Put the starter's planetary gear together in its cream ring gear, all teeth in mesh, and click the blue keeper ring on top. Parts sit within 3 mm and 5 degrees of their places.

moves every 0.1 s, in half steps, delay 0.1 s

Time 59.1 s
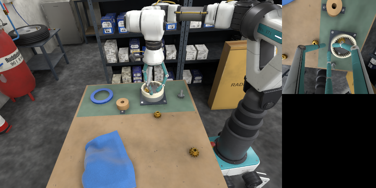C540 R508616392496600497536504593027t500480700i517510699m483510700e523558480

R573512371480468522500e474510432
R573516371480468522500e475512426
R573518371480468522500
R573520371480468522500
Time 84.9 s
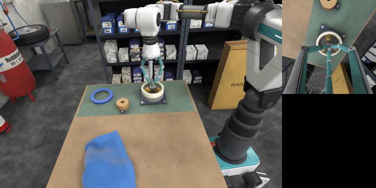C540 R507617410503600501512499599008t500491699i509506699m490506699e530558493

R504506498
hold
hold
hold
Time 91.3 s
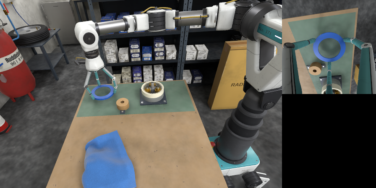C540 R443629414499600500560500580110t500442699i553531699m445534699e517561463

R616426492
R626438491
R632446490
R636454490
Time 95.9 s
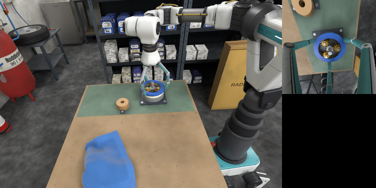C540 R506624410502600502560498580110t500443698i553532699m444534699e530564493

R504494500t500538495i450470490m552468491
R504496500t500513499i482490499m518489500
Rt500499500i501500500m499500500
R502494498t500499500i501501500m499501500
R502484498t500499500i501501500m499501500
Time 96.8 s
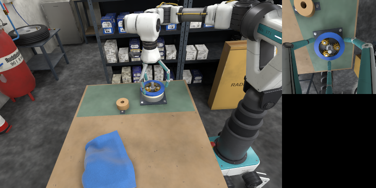C540 R506621410501600501560498580118t500438698i556534699m441536699e530562493

R520420502492500527500t500495501i503501500m498500500
R529420505489500535500i500499500m502498500
R535422507489500539500m503498500
R541428508489500539500
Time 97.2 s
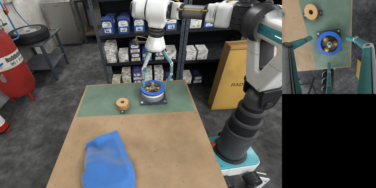C540 R507609410489599498559509580133t500428699i562537700m435538699e532557496

R545432510489500537500e543464548
R545442510491500533500
R541452508492500527500
R533466505494500519500
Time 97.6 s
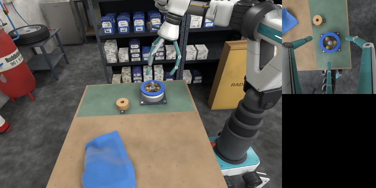C540 R512598412468594492556526579131t500428699i562536699m437537699e538551503

R524478504497500512500
R516486501
hold
R504496498500500500500
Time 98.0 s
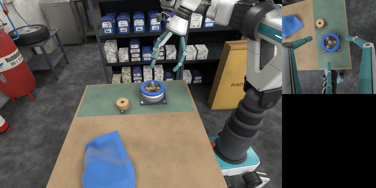C540 R516593413459590489553533578131t500428699i562536699m437537699e541548506

hold
hold
hold
hold
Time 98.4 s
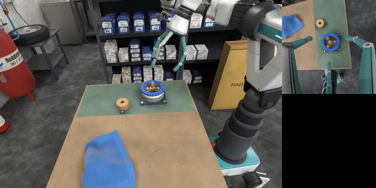C540 R516593413459590489553533578131t500428699i562536699m437537699e541548506

hold
hold
hold
hold
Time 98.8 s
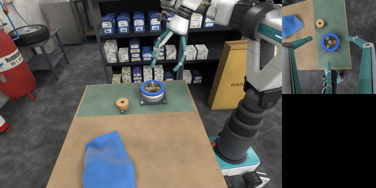C540 R516593413459591489553533578131t500428699i562536699m437537699e541548506

done
